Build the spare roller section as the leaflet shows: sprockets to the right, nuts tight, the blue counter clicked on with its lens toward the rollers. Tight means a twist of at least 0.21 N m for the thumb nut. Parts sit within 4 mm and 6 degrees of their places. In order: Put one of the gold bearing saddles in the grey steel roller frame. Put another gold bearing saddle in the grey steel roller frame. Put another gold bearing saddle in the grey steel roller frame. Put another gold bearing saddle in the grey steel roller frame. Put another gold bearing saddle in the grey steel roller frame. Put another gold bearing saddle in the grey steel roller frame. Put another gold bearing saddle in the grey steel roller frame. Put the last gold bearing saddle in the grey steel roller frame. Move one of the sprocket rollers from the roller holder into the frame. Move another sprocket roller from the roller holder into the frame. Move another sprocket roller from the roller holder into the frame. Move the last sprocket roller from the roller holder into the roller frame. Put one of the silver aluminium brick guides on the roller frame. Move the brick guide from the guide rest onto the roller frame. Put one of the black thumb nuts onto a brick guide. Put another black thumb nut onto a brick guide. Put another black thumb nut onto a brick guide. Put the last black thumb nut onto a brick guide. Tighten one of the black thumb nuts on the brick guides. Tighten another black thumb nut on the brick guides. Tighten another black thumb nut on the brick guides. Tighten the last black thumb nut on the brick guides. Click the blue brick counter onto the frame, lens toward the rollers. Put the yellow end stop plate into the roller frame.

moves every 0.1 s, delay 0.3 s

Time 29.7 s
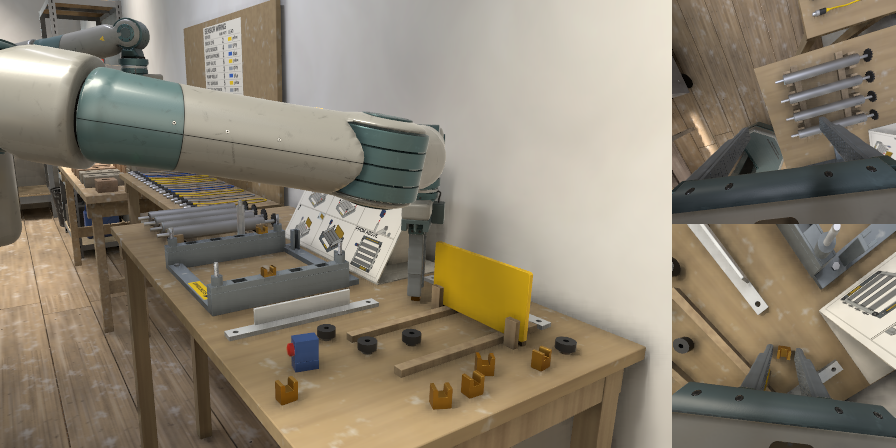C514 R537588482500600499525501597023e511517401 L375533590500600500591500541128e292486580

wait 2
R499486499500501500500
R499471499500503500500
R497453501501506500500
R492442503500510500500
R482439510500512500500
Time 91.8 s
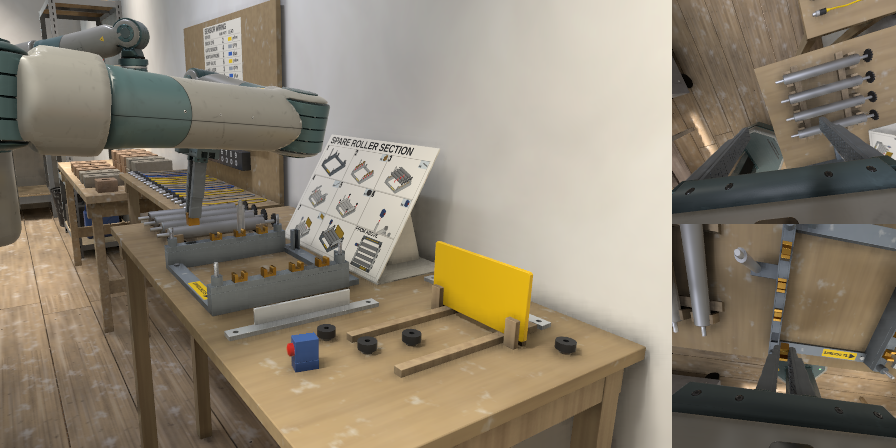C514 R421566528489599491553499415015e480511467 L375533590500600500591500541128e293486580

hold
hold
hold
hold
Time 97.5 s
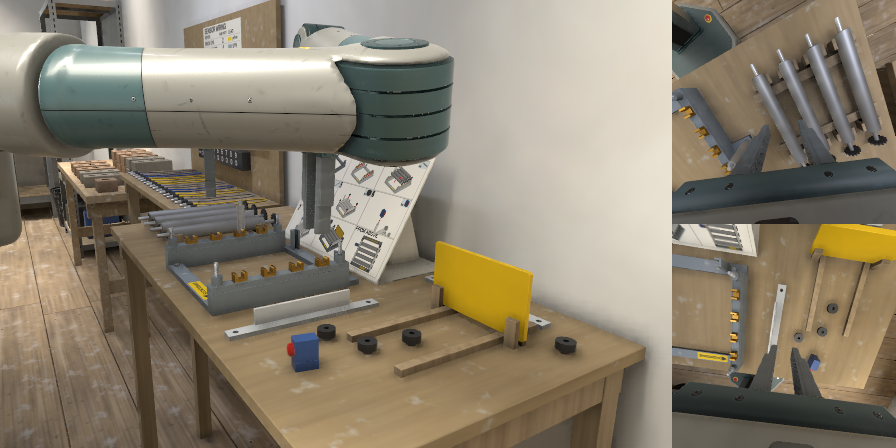C514 R493551449497600499552501415025e510500367 L420564586500600499472501596052e335493586

R540492454 L502514500
R532493463500500498500 L500512500
R520495477 L499509500
L499507500
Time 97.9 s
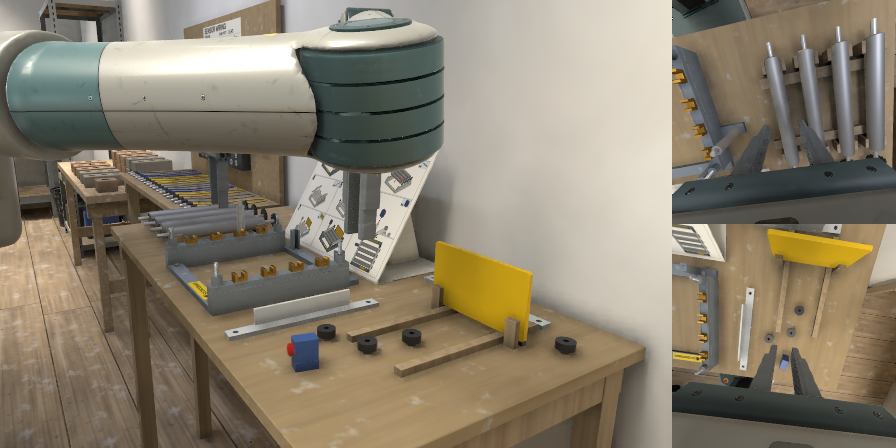C514 R511548429498600501553501415025e503498345 L425571585500600500449500586052e340497585

hold
hold
hold
hold
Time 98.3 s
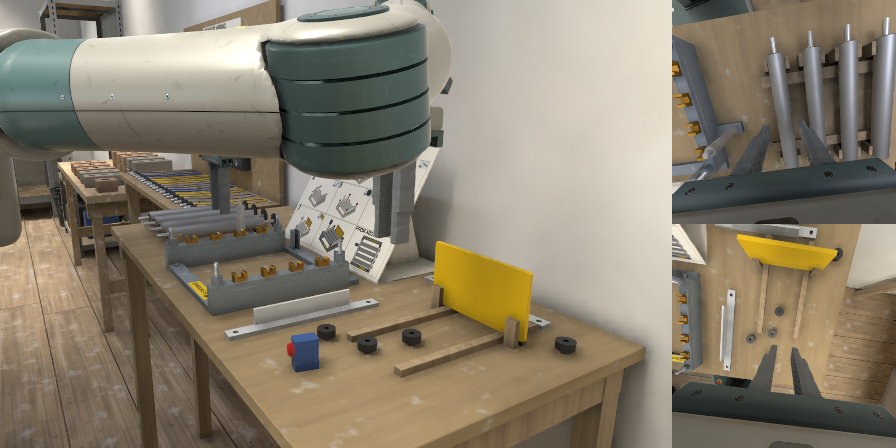C514 R518547422499600501553501415025e500498340 L425574585500600500448500585052e340498585

hold
hold
R498499501
R497499501
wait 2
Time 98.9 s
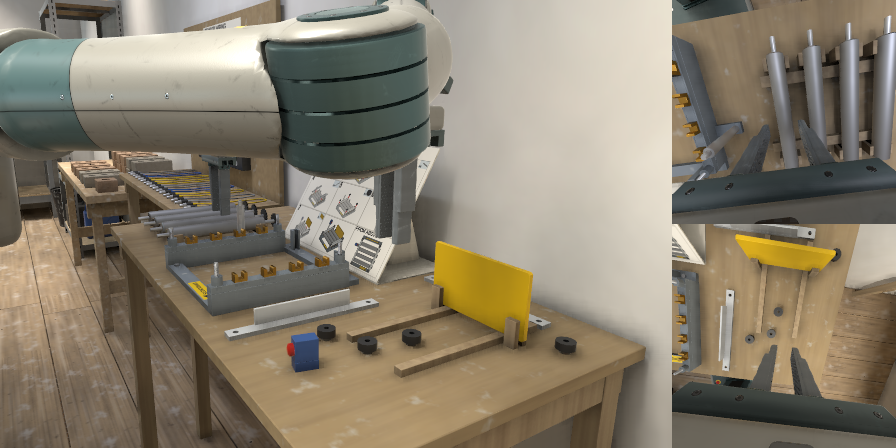C514 R518547422500600500552501415025e501498340 L425575585500600500448500585052e340498585

hold
L498508500
L497517500501499500500
L496526500
L497529500
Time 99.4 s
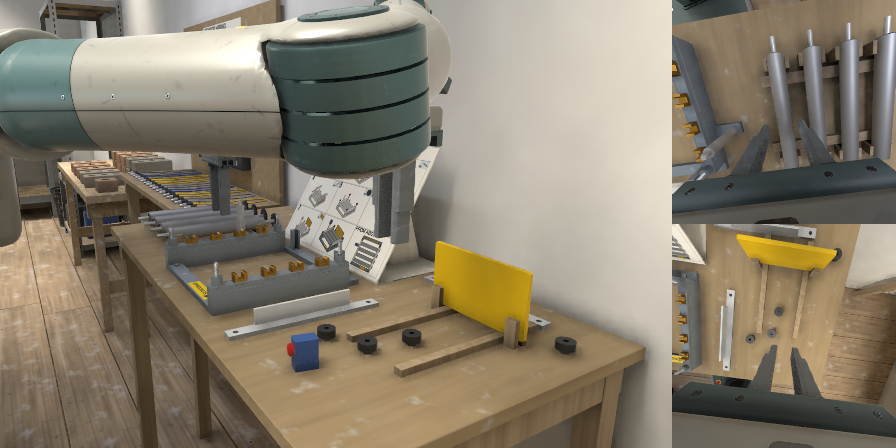C514 R518547422500600500552501415025e501498340 L425575585500600500448500585052e340498585

L498526500500500500500
L499520500
L499514500
L499509500e505503499
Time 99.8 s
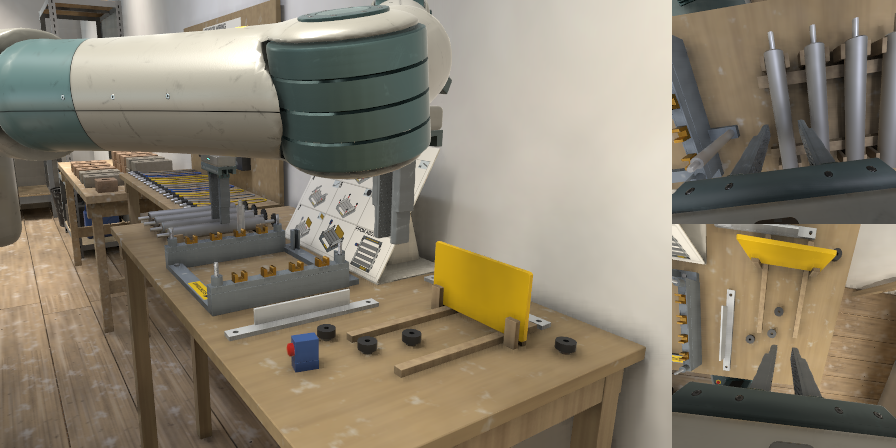C514 R518547422500600500553501415025e501498340 L424583585500600501447499585052e340503585

L499505500e504500500
L499503500
hold
hold
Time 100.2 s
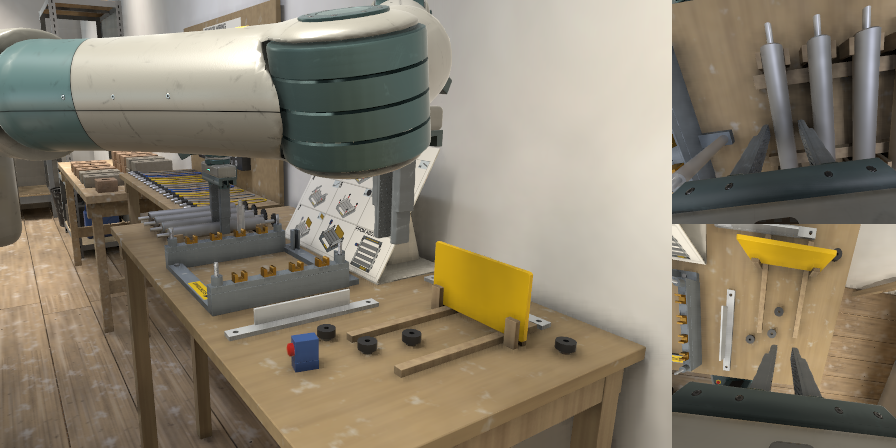C514 R518547422500600500552501415025e501497340 L424588585500600500447500585052e341504585

R499498500
L499499499500500500469
hold
hold
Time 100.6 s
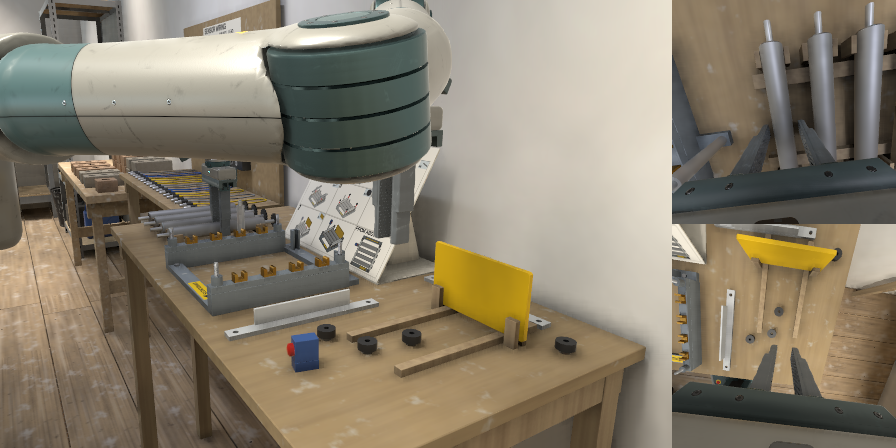C514 R518547422499600500553501415025e501499341 L424588586500600500447500585052e341504585

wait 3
L499487500
L499475500
L499461500
L499452499500501500500
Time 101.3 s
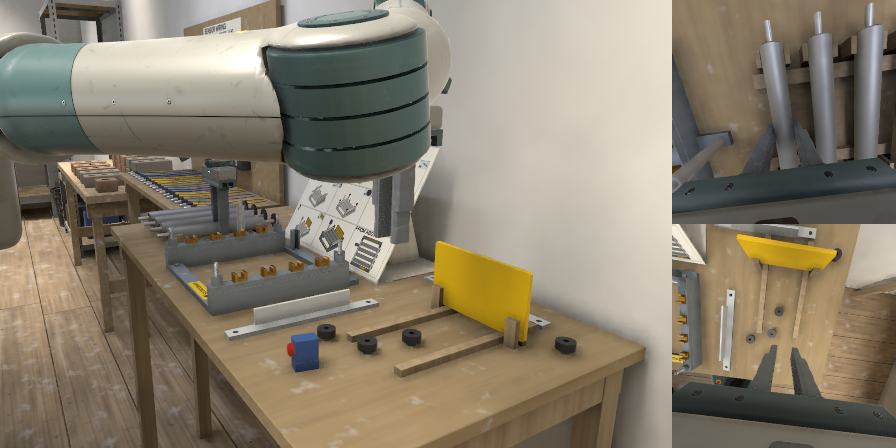C514 R518547422500600500553501415025e501499341 L424588585500600500447500585033e341504585

L499449498500504500500
L501448497500509500500
L505450492500515500500
L510452486500520500500
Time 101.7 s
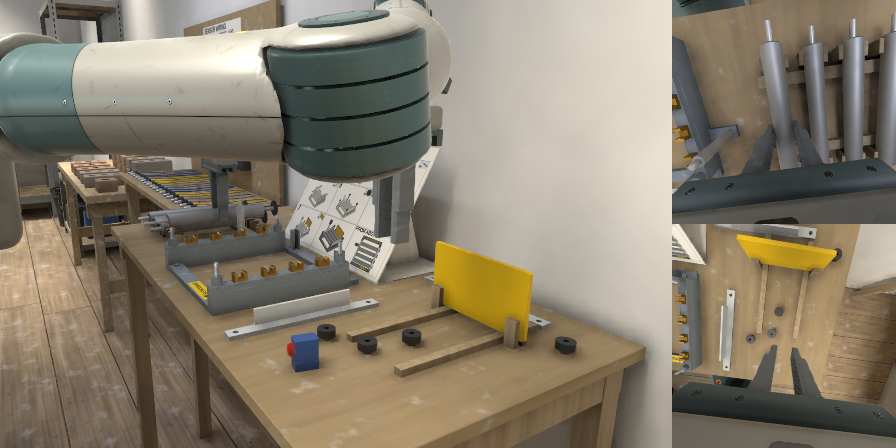C514 R518546422500600500552501415025e501499341 L424575585500600500448500585033e339498585

L517460476500523500500
L524468468500525500500e529484494
L531478459500525500500e537488492
L537485453500526500500e544489489
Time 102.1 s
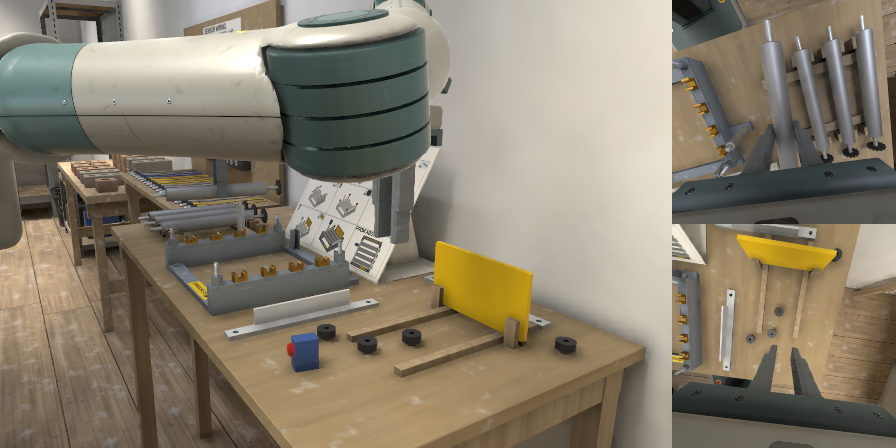C514 R518546422500600500553501415025e501499341 L427560582500600500466500594033e342491585

L539490449500525500500
L540493447500525500500
L540493447500525499500
L541493446500526499500
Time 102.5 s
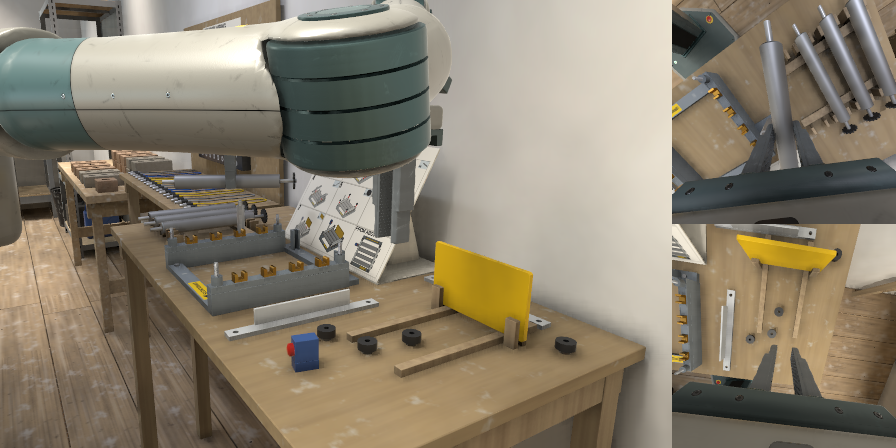C514 R518547422500600500552500415025e501498340 L438555568500600500494500600033e354488582

L540493447500526499500
L540493447500526500500
L540494447500525500500
L539496448499525500500
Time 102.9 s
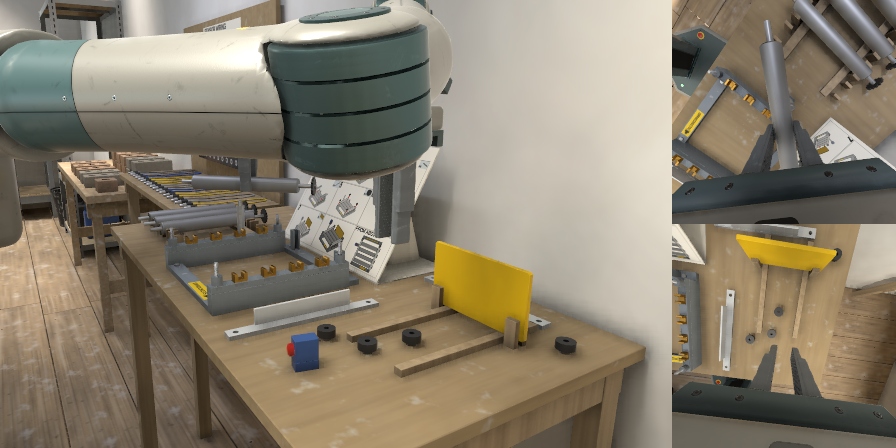C514 R518547422500600500553501415025e501498340 L452554550500600501523499597033e370487575

L536501452499525499500
L532507458500525499500
L526516465500525499500
L521524470500525499500
